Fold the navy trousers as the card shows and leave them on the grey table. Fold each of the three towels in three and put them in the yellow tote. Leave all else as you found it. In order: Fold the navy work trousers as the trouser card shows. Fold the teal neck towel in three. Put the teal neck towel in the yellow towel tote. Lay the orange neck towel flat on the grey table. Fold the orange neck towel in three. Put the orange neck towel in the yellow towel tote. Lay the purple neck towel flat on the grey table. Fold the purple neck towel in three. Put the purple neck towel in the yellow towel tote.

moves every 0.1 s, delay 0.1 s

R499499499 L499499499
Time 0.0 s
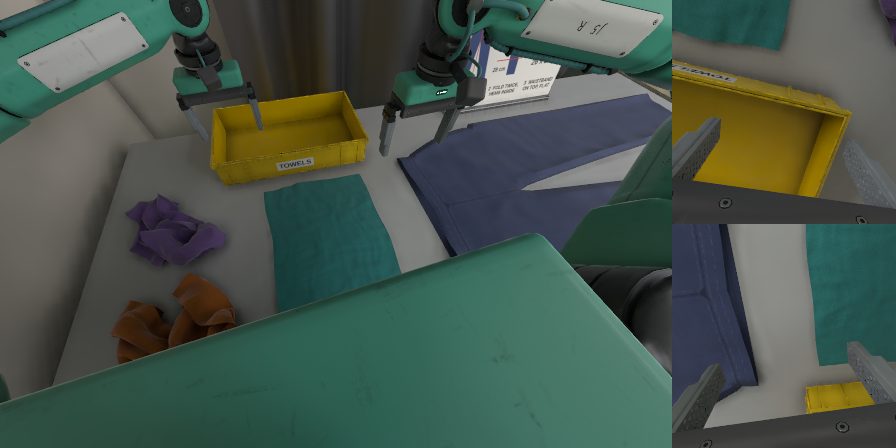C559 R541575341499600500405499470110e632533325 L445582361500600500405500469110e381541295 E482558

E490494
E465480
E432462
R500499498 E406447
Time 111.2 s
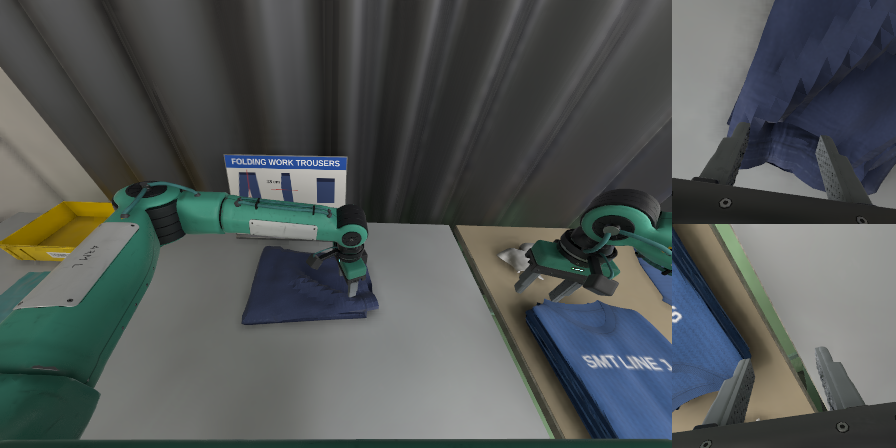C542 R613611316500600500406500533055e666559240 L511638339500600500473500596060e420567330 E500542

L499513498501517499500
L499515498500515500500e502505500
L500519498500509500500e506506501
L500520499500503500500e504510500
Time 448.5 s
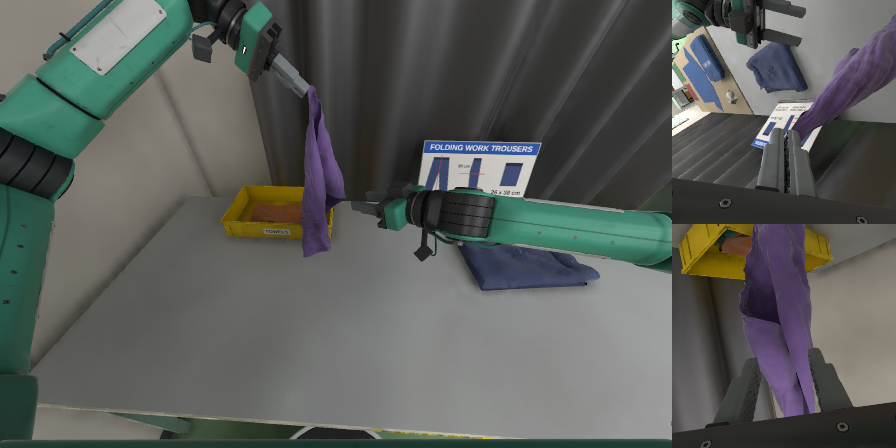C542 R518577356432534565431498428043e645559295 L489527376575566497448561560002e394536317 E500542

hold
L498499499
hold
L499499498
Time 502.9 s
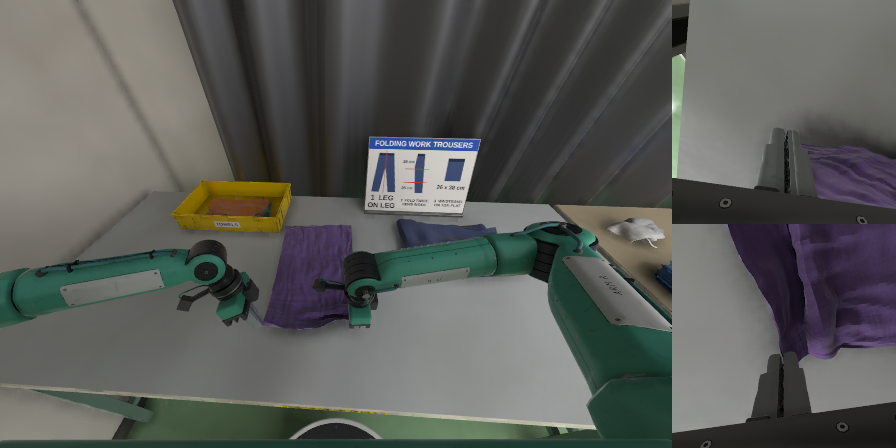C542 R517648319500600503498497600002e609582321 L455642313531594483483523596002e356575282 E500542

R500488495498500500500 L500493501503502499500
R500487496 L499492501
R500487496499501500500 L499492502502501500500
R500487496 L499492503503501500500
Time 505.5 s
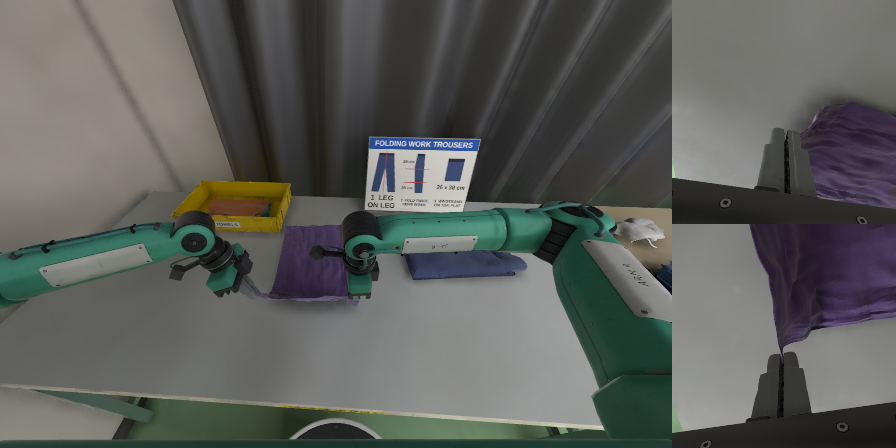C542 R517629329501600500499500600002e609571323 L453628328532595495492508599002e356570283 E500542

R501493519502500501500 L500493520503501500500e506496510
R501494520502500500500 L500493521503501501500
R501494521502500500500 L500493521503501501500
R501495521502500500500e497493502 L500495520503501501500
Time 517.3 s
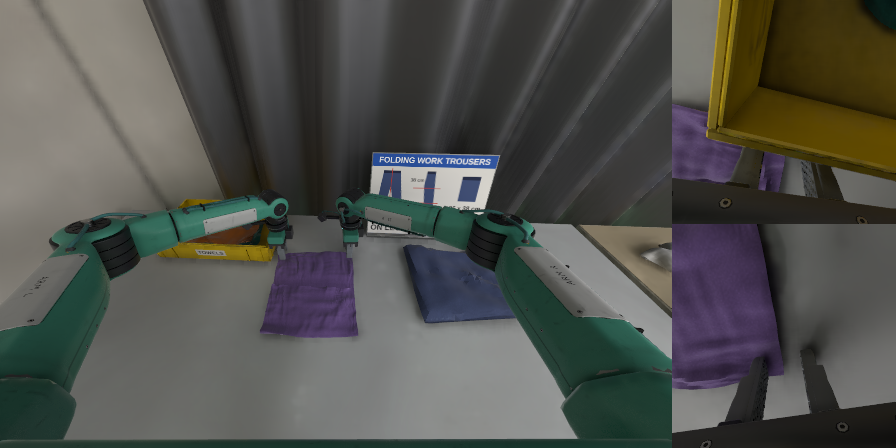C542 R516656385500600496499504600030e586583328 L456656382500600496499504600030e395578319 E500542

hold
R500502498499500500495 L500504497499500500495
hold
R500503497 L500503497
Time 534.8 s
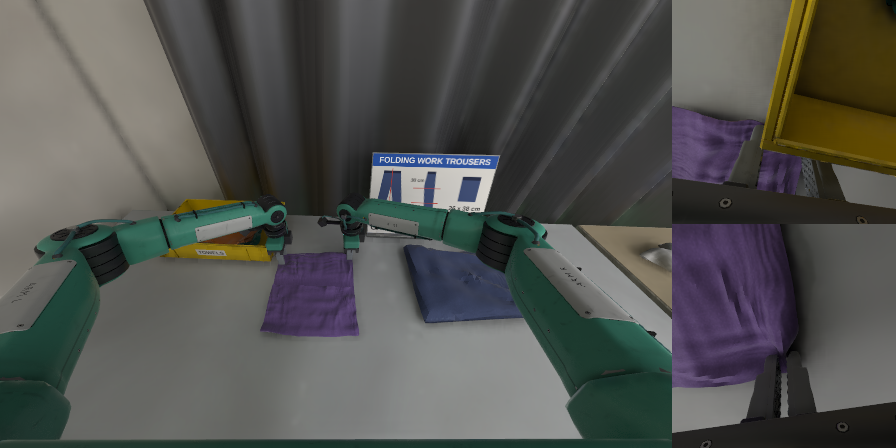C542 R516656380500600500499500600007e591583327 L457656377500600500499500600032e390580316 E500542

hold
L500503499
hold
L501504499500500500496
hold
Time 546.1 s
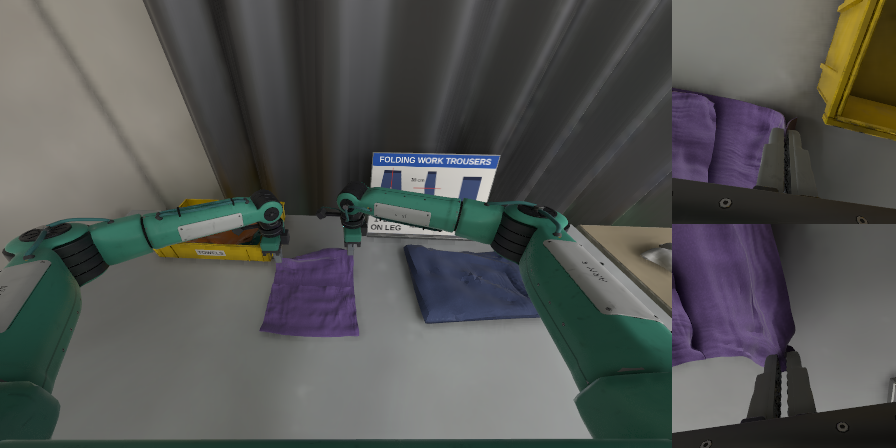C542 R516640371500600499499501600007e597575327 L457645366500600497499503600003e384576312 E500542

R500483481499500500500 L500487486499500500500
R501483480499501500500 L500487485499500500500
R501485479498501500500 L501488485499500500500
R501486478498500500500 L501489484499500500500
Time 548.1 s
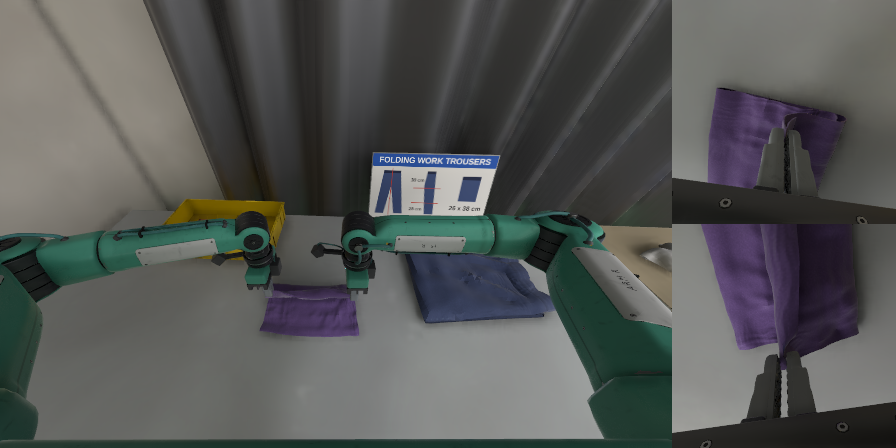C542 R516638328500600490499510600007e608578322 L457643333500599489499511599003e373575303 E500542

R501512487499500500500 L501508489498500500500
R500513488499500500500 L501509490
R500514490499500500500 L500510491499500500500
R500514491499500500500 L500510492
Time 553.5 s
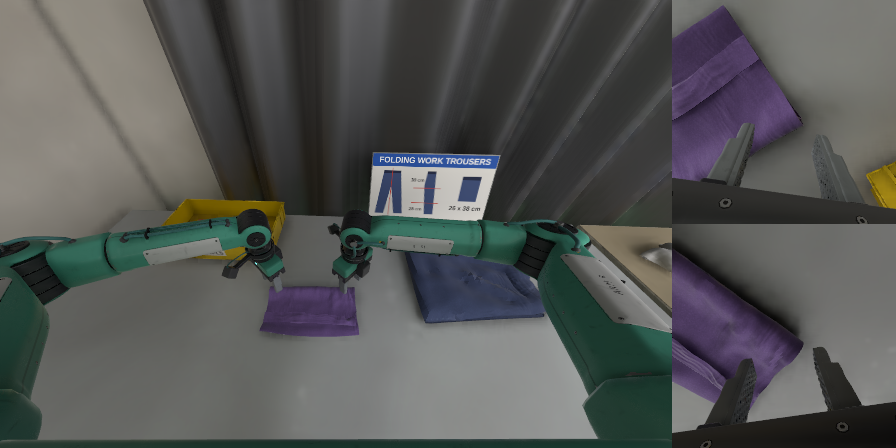C542 R515646343498600498570503572052e606584322 L457646344502600498428503570053e374579303 E500542

R501514498499500501500 L500514499499500499500
R501513499 L500513499e502503501
R500513499 L501512499
R500510499 L501509499
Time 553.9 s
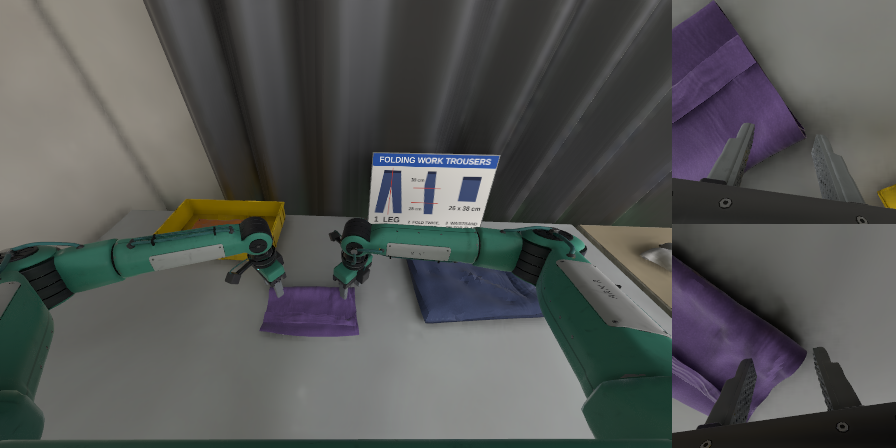C542 R515652343497600497570505572052e606587321 L457652344503600497429505570053e375581303 E500542

R500506499 L500506499
R500502499
L501500499
hold
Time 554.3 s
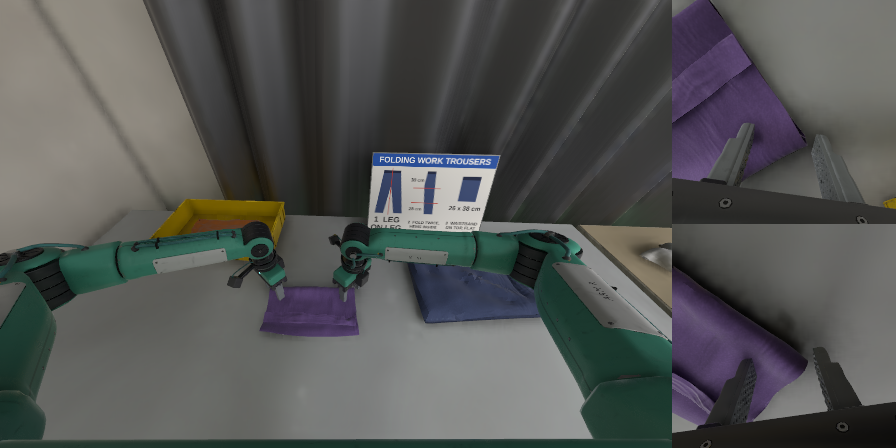C542 R515655343497600497570505572052e605588320 L457655344503600497429505570053e375582303 E500542

R501499499
hold
R501501499 L500501499
R500502499 L500502499
R500502499 L500503499
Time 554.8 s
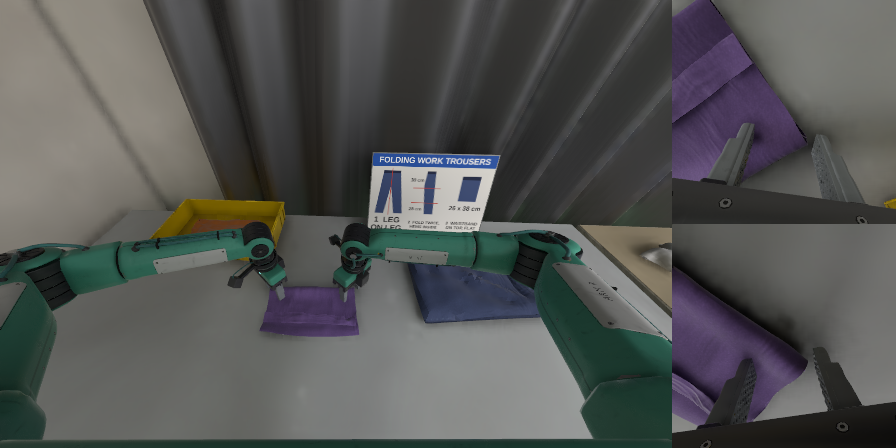C542 R515655343497600497570505572052e605588320 L457655344503600497429505570053e375582303 E500542

R500502499 L501503499
R500502499 L501503499
R500502499 L501503499
hold
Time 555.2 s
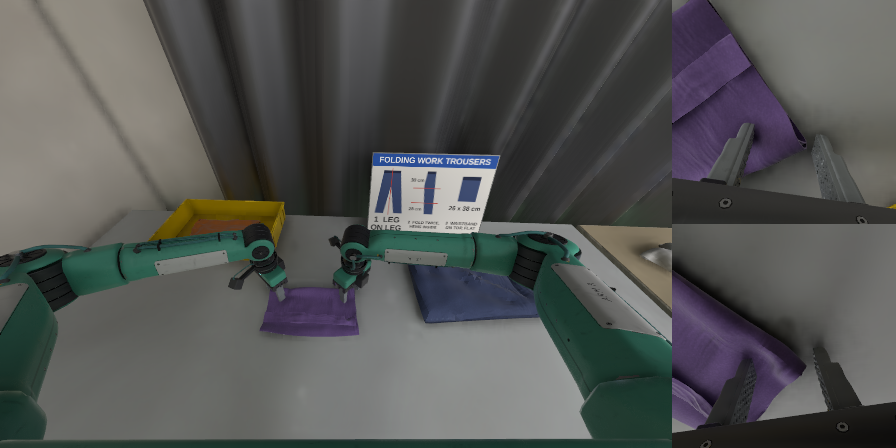C542 R515656344497600497570504572052e605589321 L457656344503600497428504570053e375583304 E500542

R500503499
hold
hold
R500503499500500501495 L501503499500501499494
R500502498
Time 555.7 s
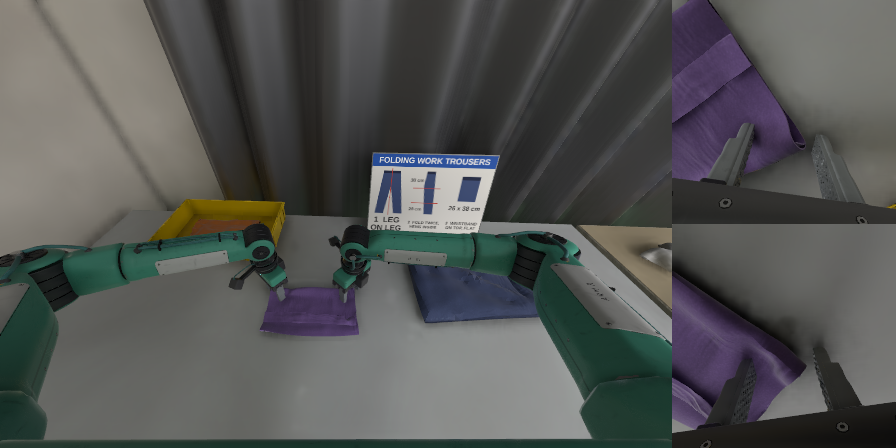C542 R515656344497600497570504572048e605589321 L457656344503600497429504570047e375583304 E500542

R499502498499500500494 L501502498499500500494
R499502498 L502502498
R499502498500500500495 L502502498500500500495
L502502497
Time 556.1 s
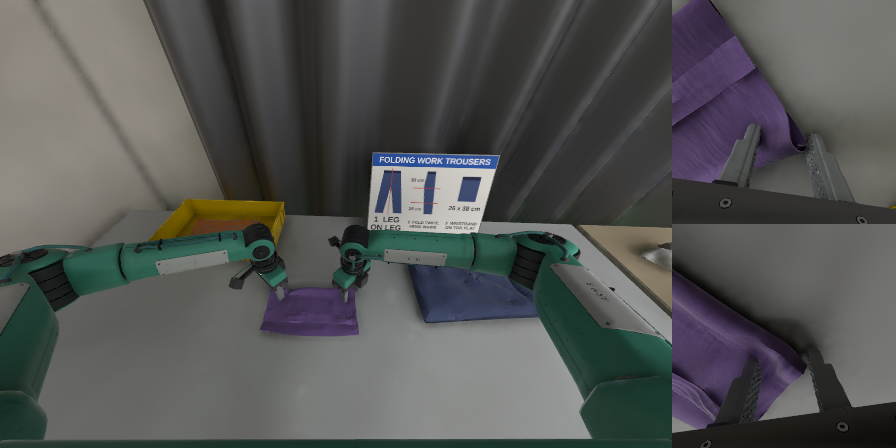C542 R515656343497600497570505572037e605589321 L458656344503600496429505570036e375583304 E500542

R499502498500500500494 L502502497500500500495
R499502497
R499503498500500500495 L501503498500500500495
L502503497
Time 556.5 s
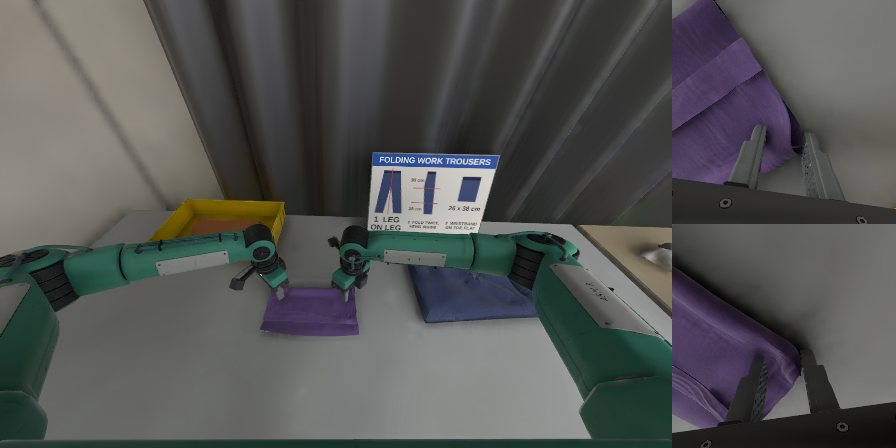C542 R514656342496600496570505572026e605589321 L459656343504600496429505570026e376583304 E500542

R500502498501500500495 L501503498500500500494
R499502498 L501503498
R500503498500500499494 L500503498501500501495
R499503498 L501503498
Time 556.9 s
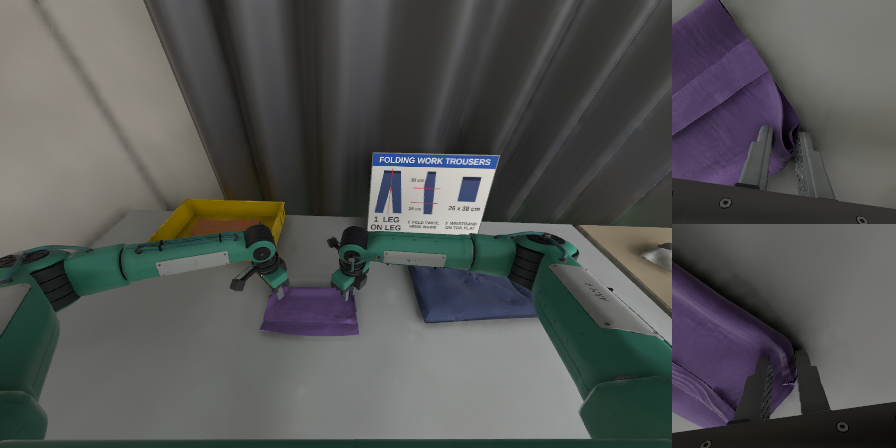C542 R513656342496600497570505572016e604589321 L459656343504600496429505570016e376583304 E500542

R500503498500500500495 L500503498500500501494
R500503498 L501503498
R500503498500500500496 L500503498500500501497
L500503498
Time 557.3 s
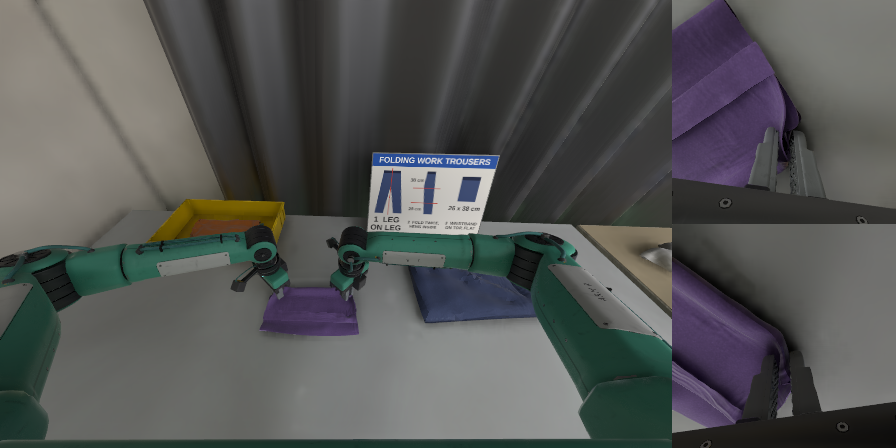C542 R513656342496600496570506572008e604589321 L460656342504600496429505570008e376584304 E500542

R500502498 L500503498
R499503497 L501503498
L501503498500500500500
R500502498
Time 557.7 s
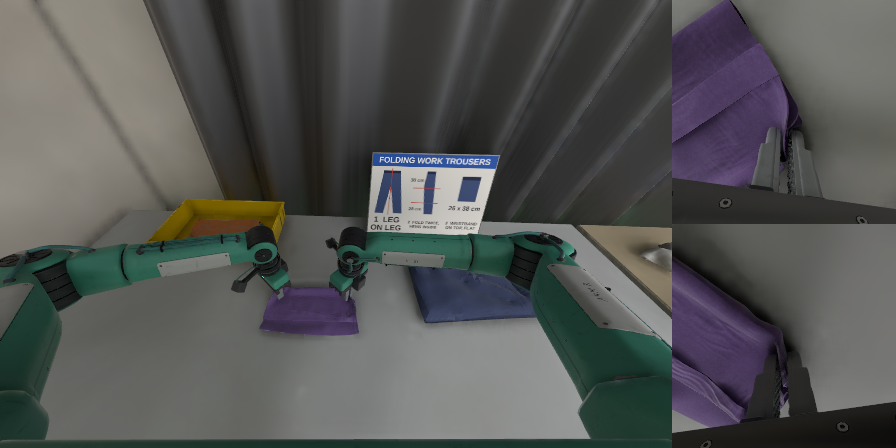C542 R513656341496600497570505572008e604589321 L460656342504600497429505570007e376584304 E500542

hold
L500502498
R500503498
L500503498
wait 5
R500502498
R500501497 L500501497
R500498497 L500498497
R501494496500500499500 L500495497500500501495
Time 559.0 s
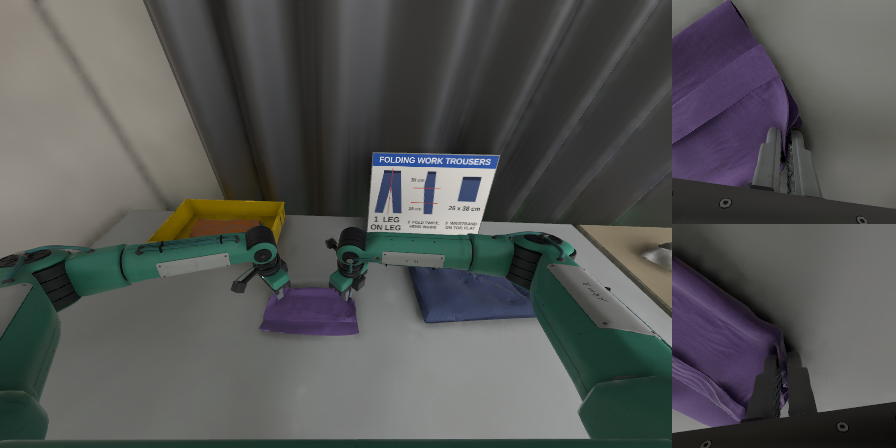C542 R513655340496600496570505572007e604589321 L460656341503600496429505570005e376583303 E500542

R501490496 L500491496
R501486496 L500485496
R501483496501501500500 L499482496
R501480496501501499500 L500480497501500501500
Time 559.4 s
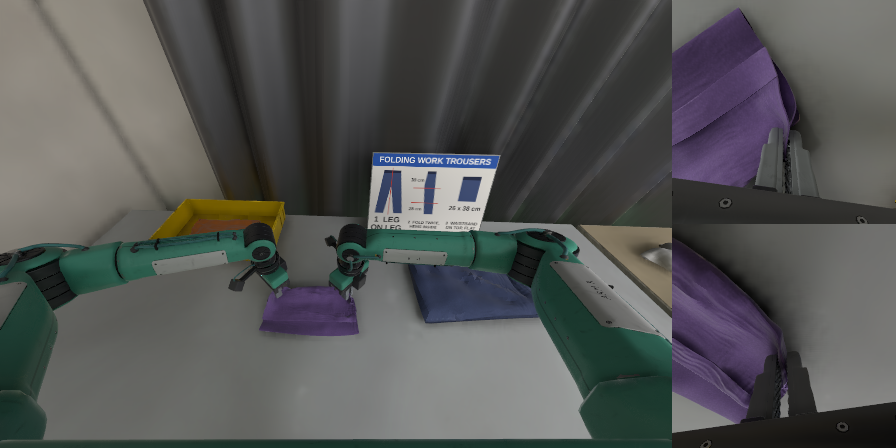C542 R513650339497600497570504571007e605587321 L460650340503600497429504570004e375581303 E500542

R501478498 L500477498
R501475500501500499500 L501474499
R502475500 L501474500501501501500
R502474502501500499500 L502474502
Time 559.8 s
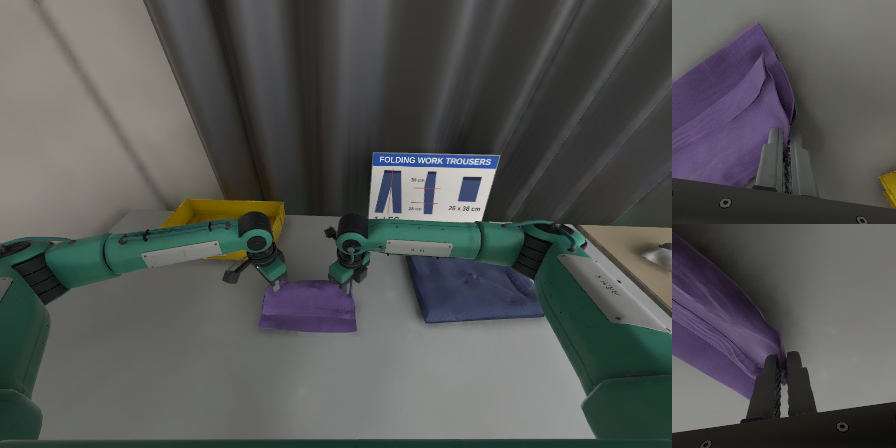C542 R513640339498600498570502571007e605581322 L460640340502600498429503570004e374577304 E500542

R502473503 L503473504
R502473504501501499500 L503473505501500501500e505486507
R503475505 L503474506e505486507
R503475506 L504475507501501501500e505487507
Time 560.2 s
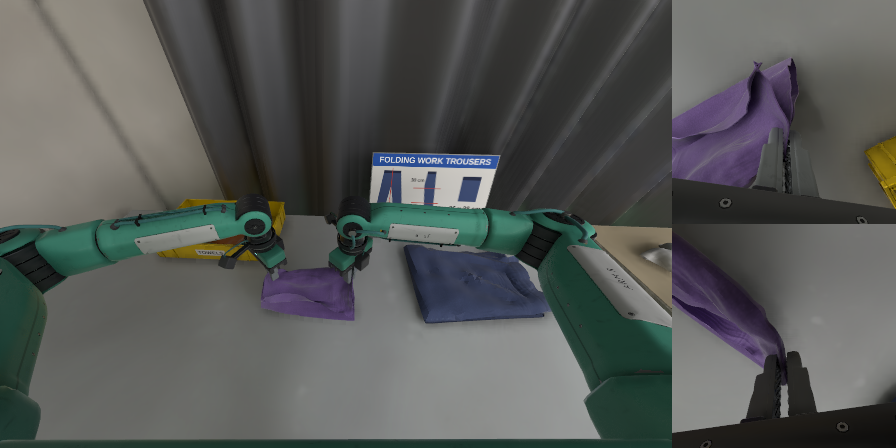C542 R514629341499600500571501570007e605575324 L461629342501600499429501571004e375571306 E500542

R503477506500500499500 L504476507
R503477507 L504477508
R503479507501501500500 L503479509
R504479509501501500500 L503479509500501501500
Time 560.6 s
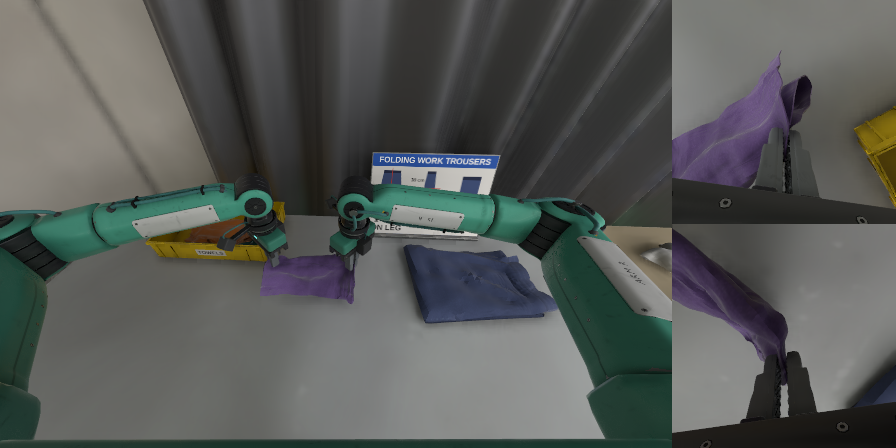C542 R515619344500600500571500570007e605570324 L462619346500600499430501571004e378567309 E500542

R504480510 L504479511
R503480512 L504480513
R503481514 L505481515
R504482516 L504481516
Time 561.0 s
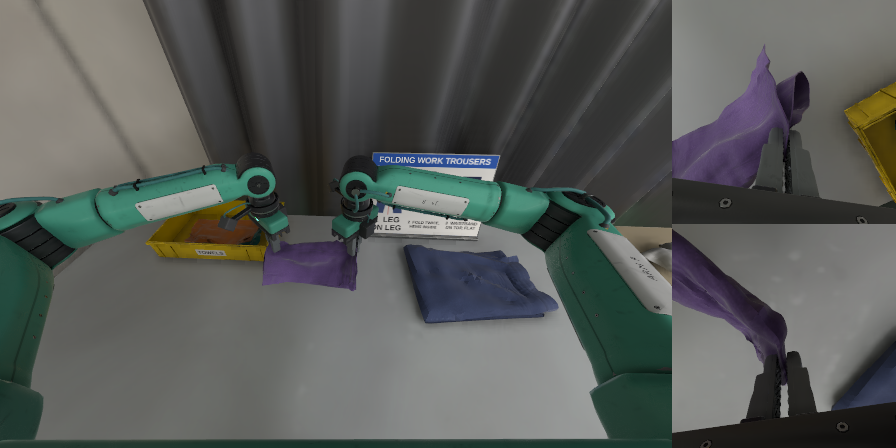C542 R516610351500600500572500570007e605565325 L464610353500600499430500572004e381563312 E500542

R504482517500501500500 L504482517
R504482518 L505483519501501500500
R505483519 L505483520
R505484520 L505484520
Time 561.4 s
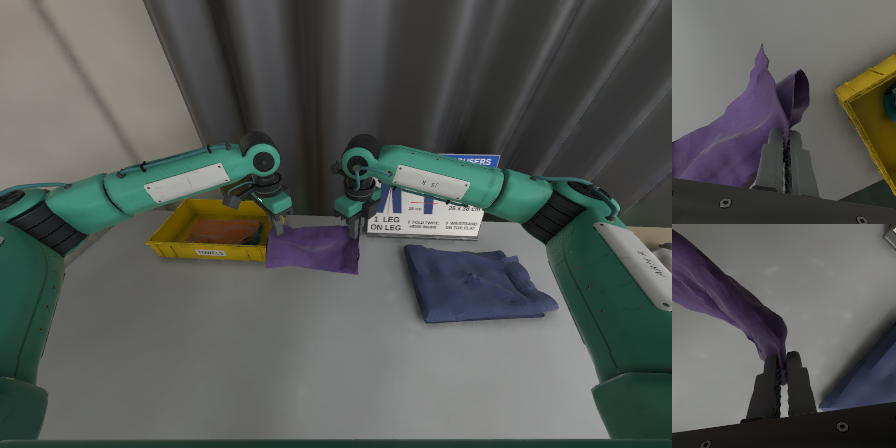C542 R518603358500600500572500569007e604561326 L466604360500600500431500572004e386560315 E500542

R505486520e496496502 L504486521e513491509
R504488518e494492503 L504488519
R503490516 L503489517
R503491513 L503492513
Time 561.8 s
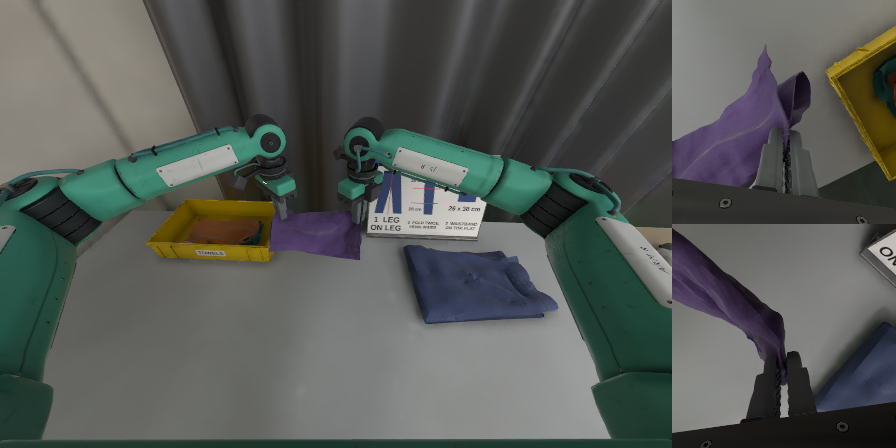C542 R520598367500600500572500569007e602558326 L467598370500600500431500572004e391557318 E500542

R502493510 L502494510
R502495507 L502495507
R501497504 L501496505
R501498502
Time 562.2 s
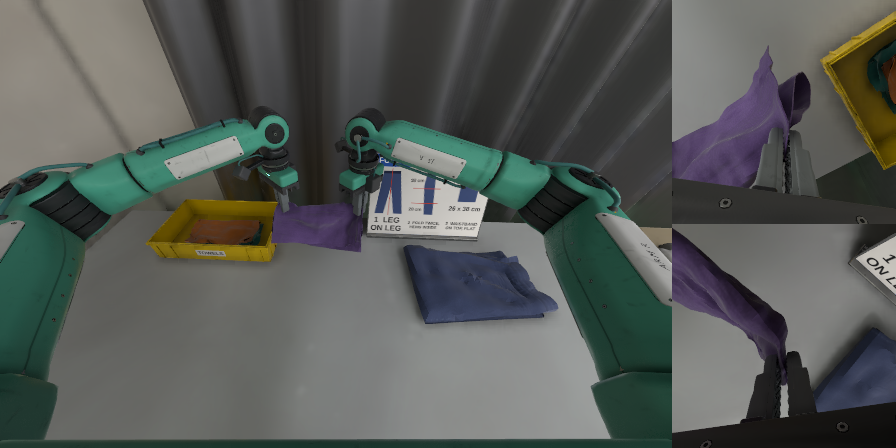C542 R520597370500600500572500569007e601557326 L468597373500600500431500572004e393556319 E500542

hold
hold
hold
L501499499
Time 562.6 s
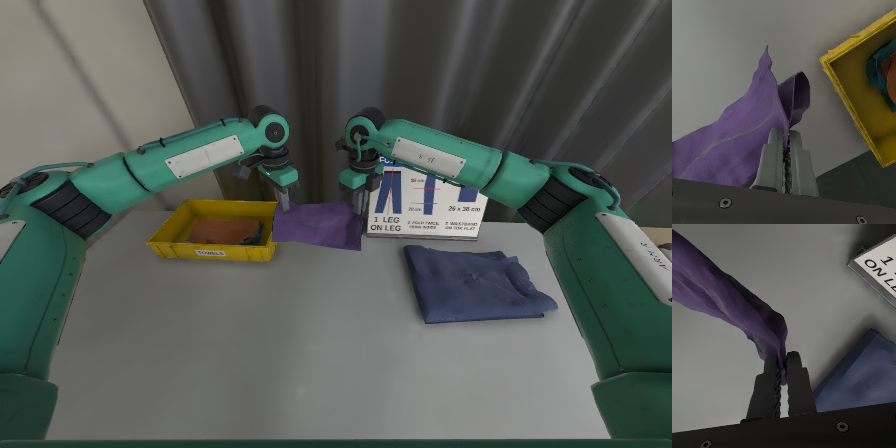C542 R520597370500600500572500569007e601557327 L468597373500600500431500572004e393556319 E500542

hold
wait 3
B500501500
B501507500
B502516500
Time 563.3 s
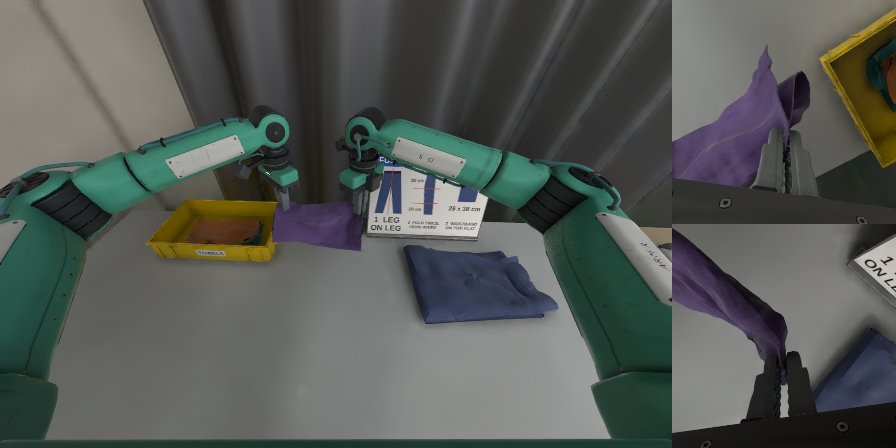C542 R520597371500600500572500569007e600557327 L468597373499600500431499572004e393556320 E500542

B504526500
R496499499500501499500 B505536500
B506545500
B506552500
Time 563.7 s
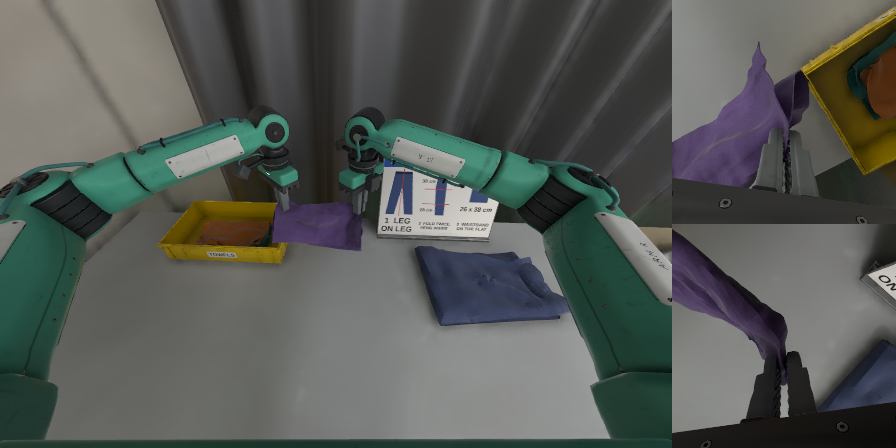C542 R520597370500600500573500569007e600557327 L467597373500600500431500572004e392556319 E500542

B507558500
B508562500
B509566500
B509568500
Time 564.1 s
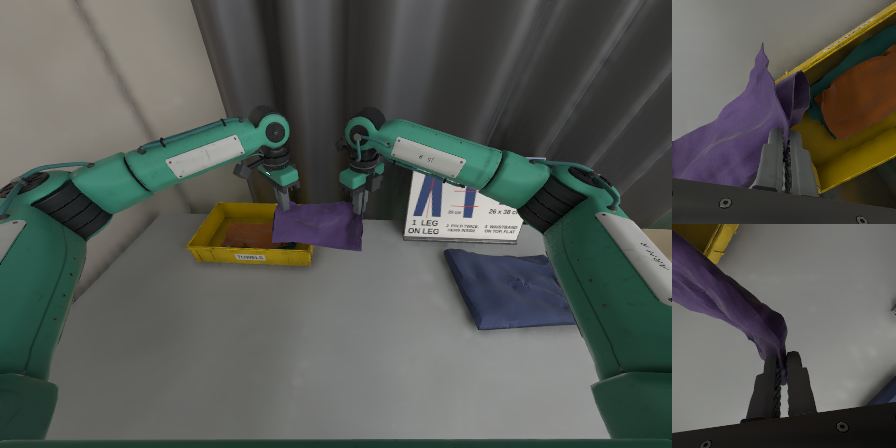C542 R520597370500600500573500568007e604557326 L468597373500600500431500572004e397556319 E500542

L499499499 B509568500
B509566500
B509563500
B508558500
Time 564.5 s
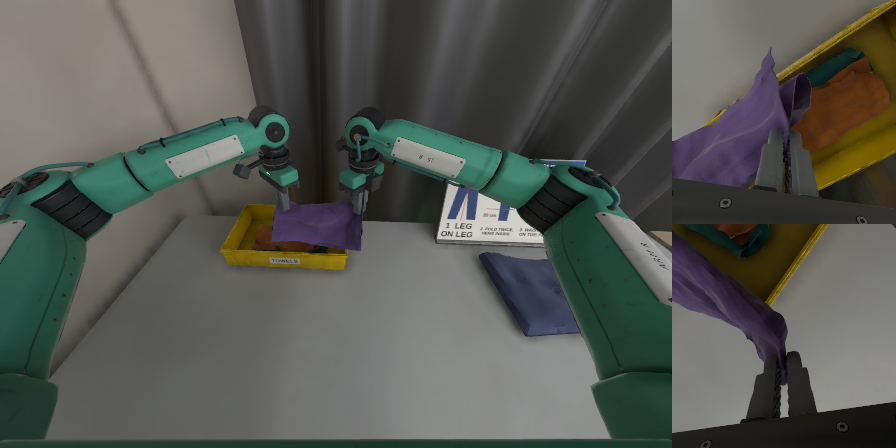C542 R521597370501600500573500569007e601557327 L468597373500600500431500572004e394556320 E500542

B507552500
B506545500
B505537500
B504528500
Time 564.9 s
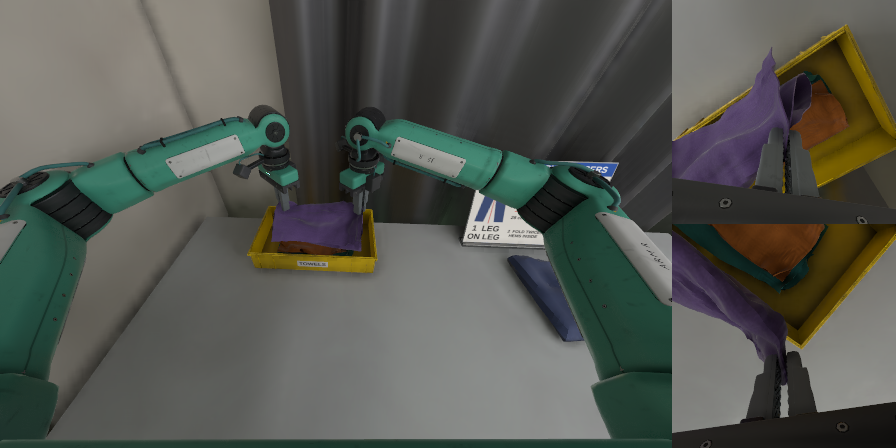C542 R521597370501600500573499568007e602557326 L468597373500600500431500572004e394556319 E500542

B502518500
B501508500
hold
hold
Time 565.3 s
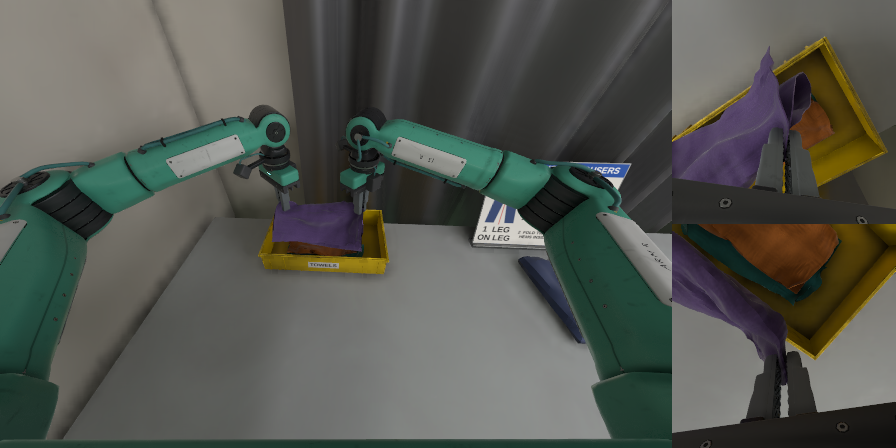C542 R521597370500600500573500568007e601557327 L468597373500600500431500572004e393556320 E500542

hold
hold
R499499499 L499499499
hold
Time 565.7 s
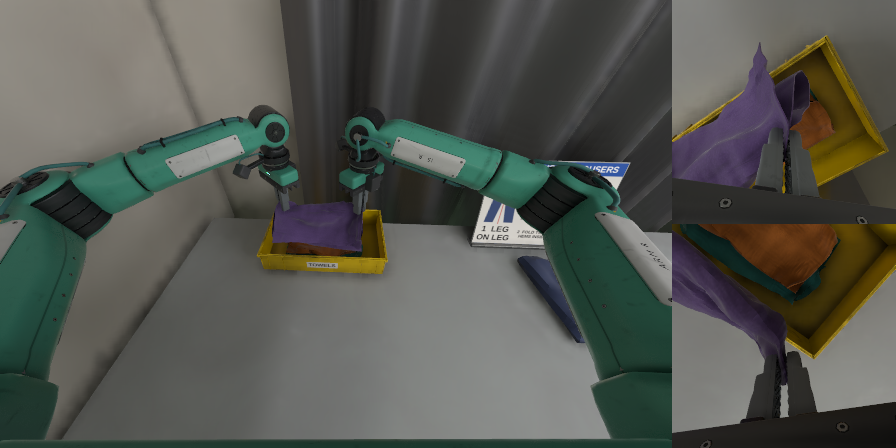C542 R521597370501600500573500569007e601557327 L468597373500600500431500572004e393556320 E500542

hold
hold
hold
hold
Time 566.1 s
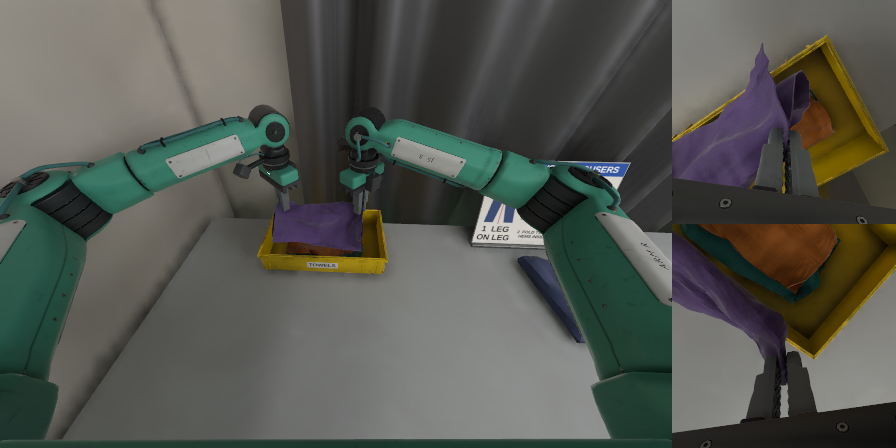C542 R521597370500600500573500569007e601557327 L468597373500600500431500572004e393556320 E500542

R500500501 L500500501
R500501503 L499501503
R499502505 L499502505
R498502508 L499503507
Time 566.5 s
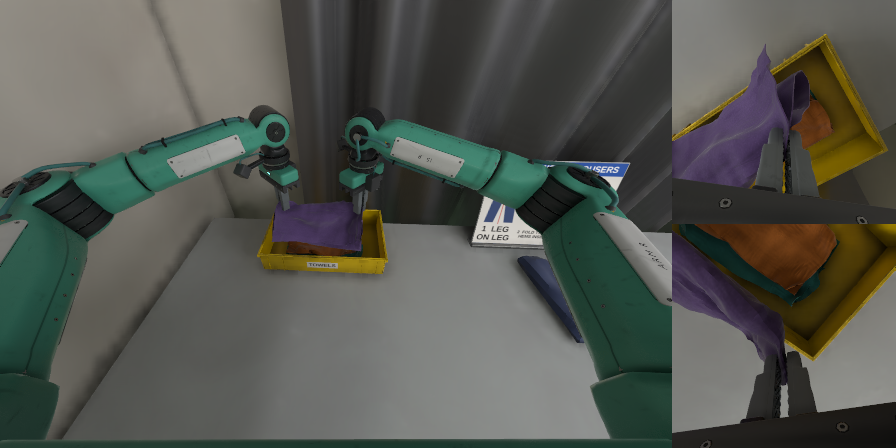C542 R520597372500600500573500569007e600557327 L468598375500600500431500572004e394556320 E500542

R497504510 L498504509
R497505512 L497506511
R497507514 L497508513
R497509516 L497510515
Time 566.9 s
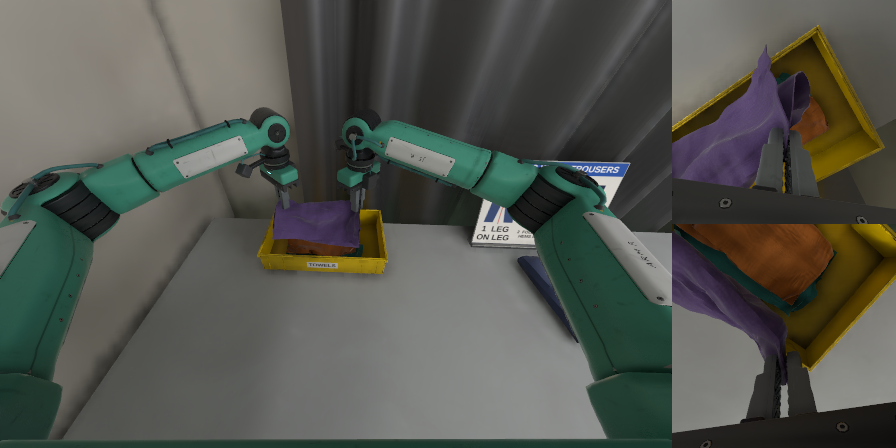C542 R519600378500600500573500568007e596558328 L466601380500600500431500572004e396557321 E500542

R497511516 L497512515
R497512515 L497513513
R498513512 L498514510
R498514508 L499514508
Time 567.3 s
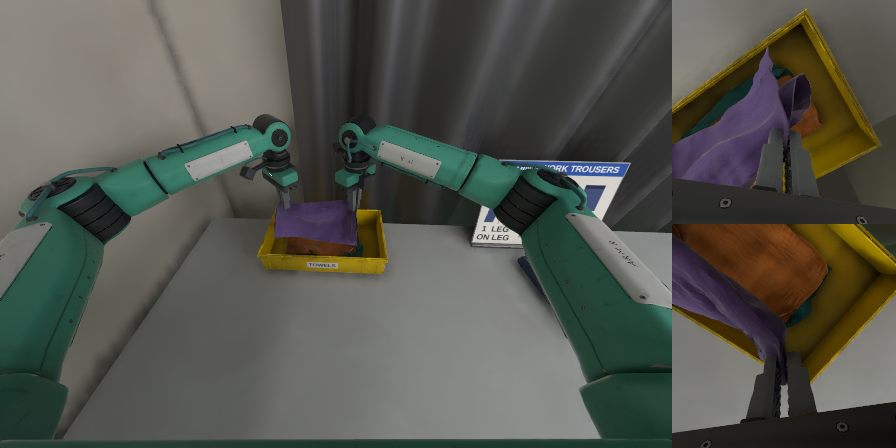C542 R518606384501600500573500569007e592560329 L465606386500600500431500572004e398560322 E500542

R499515504 L499515504
R500516501 L500516501
R500518499 L500518499
R501519498 L500519497e501508500
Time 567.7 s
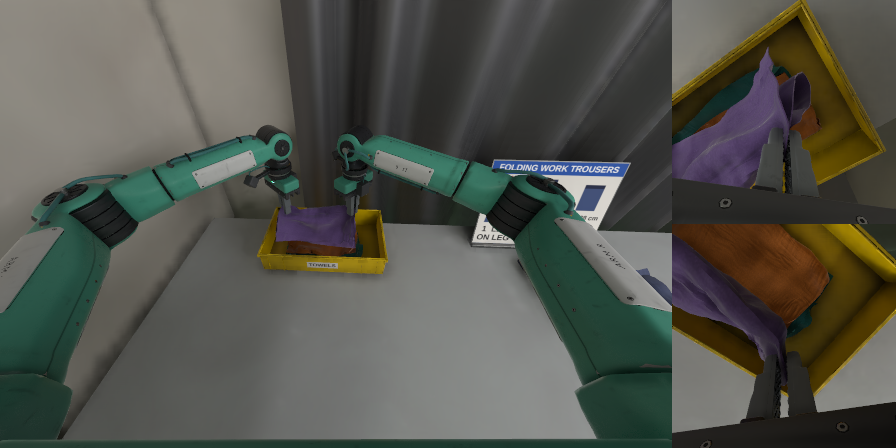C542 R517614386501600500573500569007e590564329 L465615387500600500431500572004e399564322 E500542

R501521497 L500521497e500509499
R500521497 L500520497e502511500
R500519498 L501519498e501510499
R500518500 L501518500
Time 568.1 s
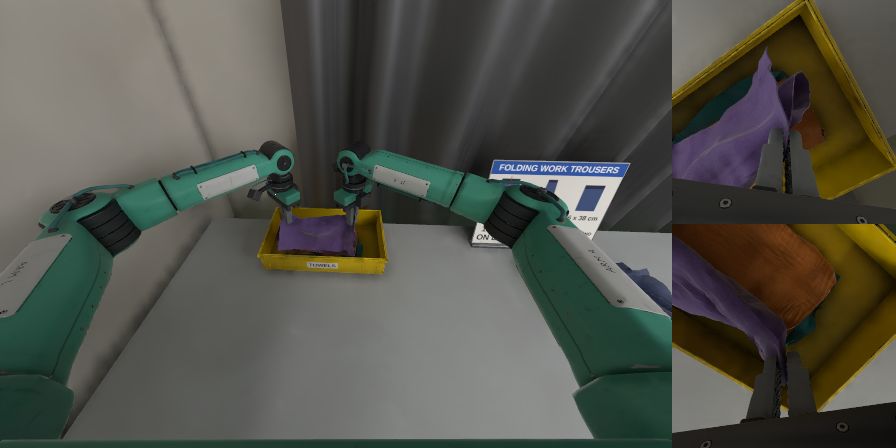C542 R517623386501600500573500568007e591568329 L465624387500600500431500572004e398567322 E500542

R501516506 L500516506
R501514512 L500514511
R500515514 L500513514
R499515514 L501513514
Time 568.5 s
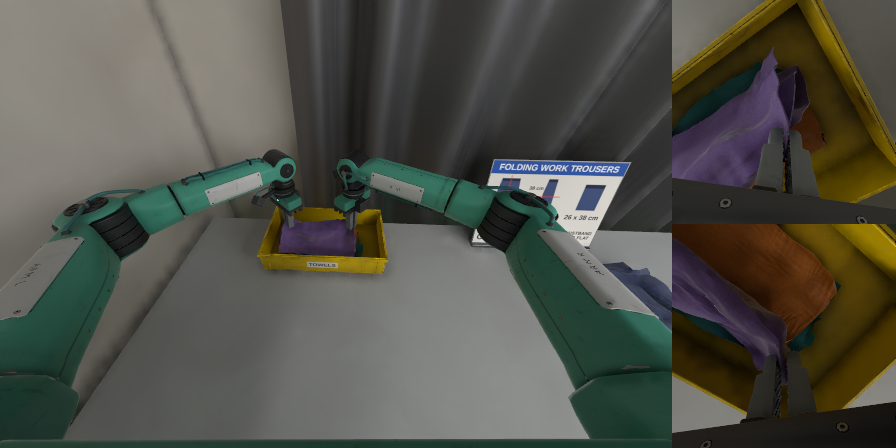C542 R517629390501600500573500569007e587572329 L465630391500600500431500572004e402571323 E500542

R500513514 L501513514
R500513513 L500513514
R501514513 L500513513
R501514513 L500514513
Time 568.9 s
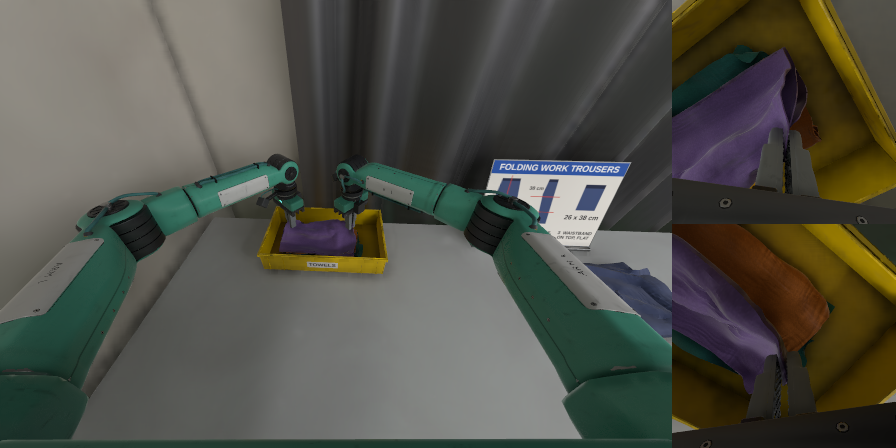C542 R517636396501600500573500568007e582574330 L465636398500600500431500572004e407574325 E500542

R500514512 L501514513
R500514512 L500514512
R500514511 L501513511
R500513509 L500512510
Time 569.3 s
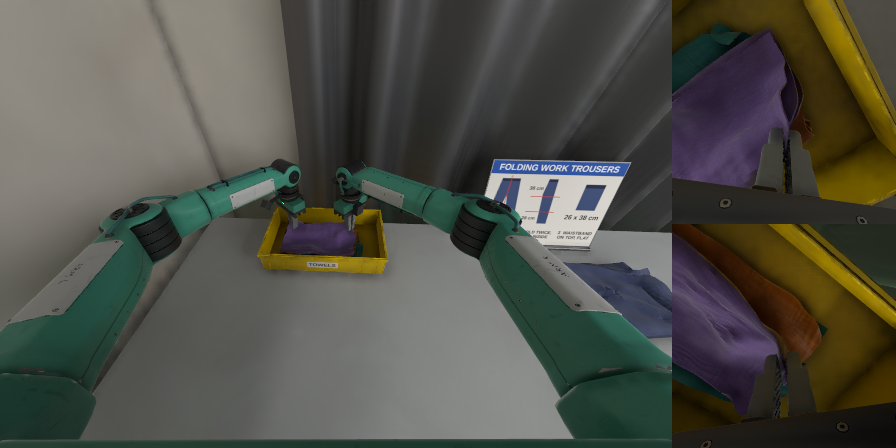C542 R517643403501600500573500569007e576577330 L465643404500600500431500572004e413577326 E500542

R500512507 L501511508
R501509506 L500509506
R501506505 L501507504
R501505504 L500505503
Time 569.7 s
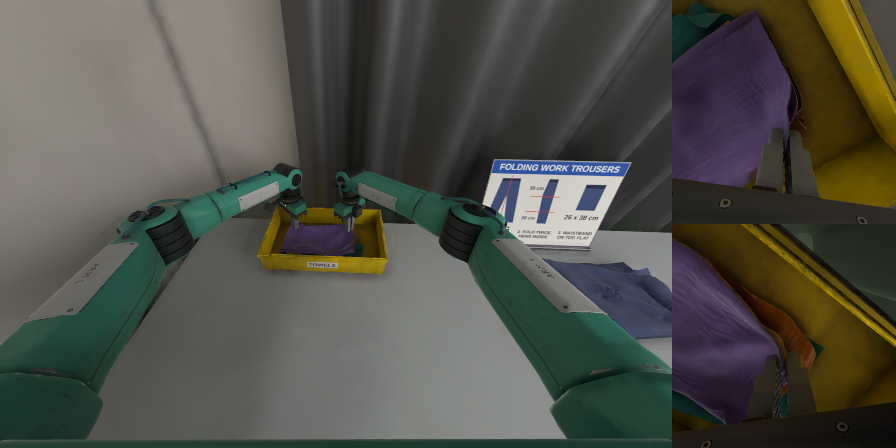C542 R517647406501600500573500568007e571579330 L465647407500600500431500572004e418579327 E500542

R500504502 L500503502
R500502501 L500502501
hold
hold
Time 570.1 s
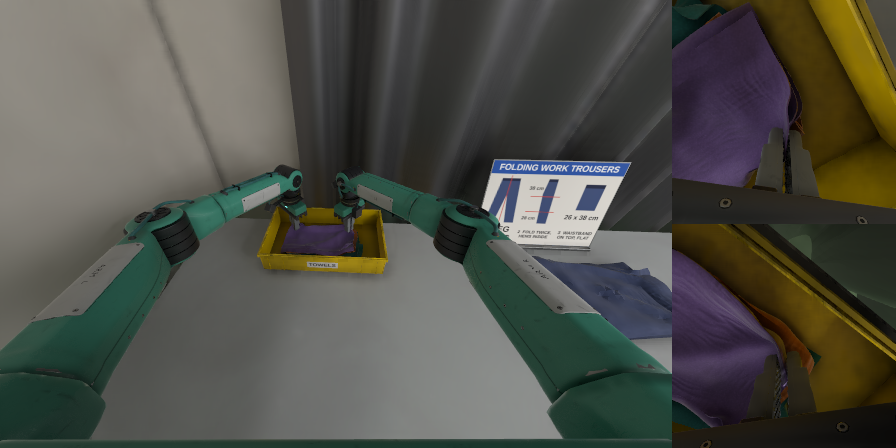C542 R517649407501600500573500568007e569580330 L465649408500600500431500572004e419580327 E500542

hold
L500499499
R501499499500499501510 L500499499500500499513
R503499501 L499499501
R505499503500500500517 L496499503500500500522
R505499503 L495499504
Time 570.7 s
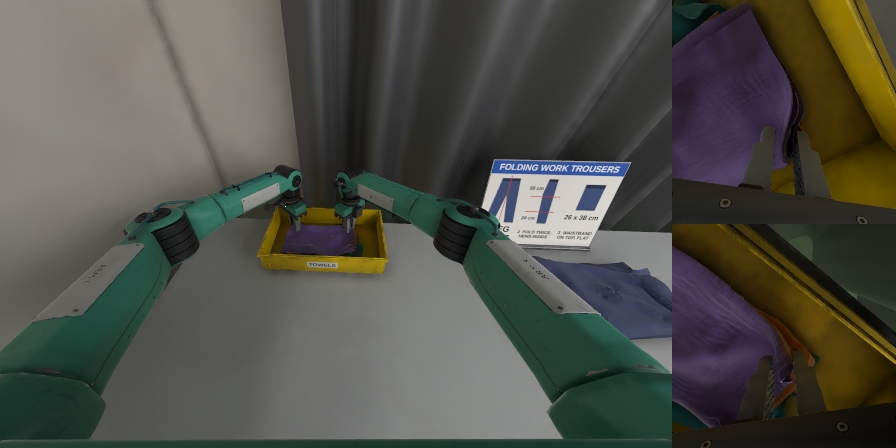C542 R518649407500600500572500569027e569580330 L464649409500600500431500572027e420580327 E500542

R506499503 L495498504
R506499504 L495498505
R507497505 L494497505e511496503
R506488504 L496489503
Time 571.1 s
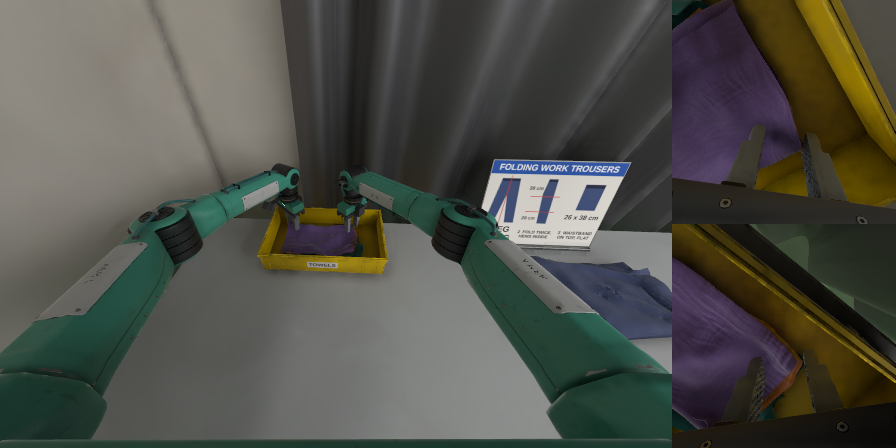C542 R520649410500600500572499570034e568579330 L462649411500600500431500572034e422579328 E500542

R504477502 L499479501
R502463502 L501468499
R501455501 L501461498
R501451498 L499459495
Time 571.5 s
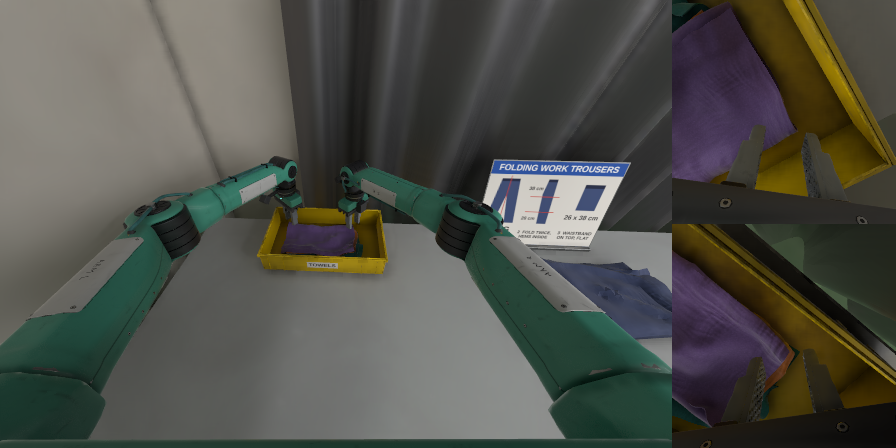C542 R521641410501600501571498570034e571574331 L461639412500600500431500572034e419573328 E500542

R501453493 L499460491
R501459487 L500461486e486480498
R500462482 L500463482
R501467482 L500468482
